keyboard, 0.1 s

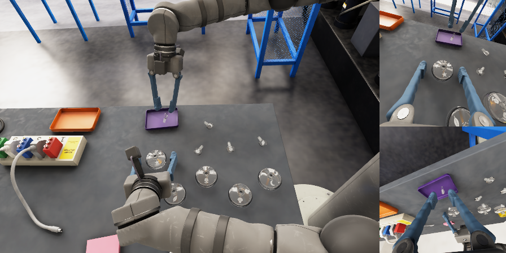R -119 529 508, -12 91 -40, 96 1 -27, 31. L -137 557 324, -6 58 81, 100 0 8, 88. Camera 581, -6 78 62, 100 7 0

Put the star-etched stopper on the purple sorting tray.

R> d1 r11 w2 z40 L> r1 s1
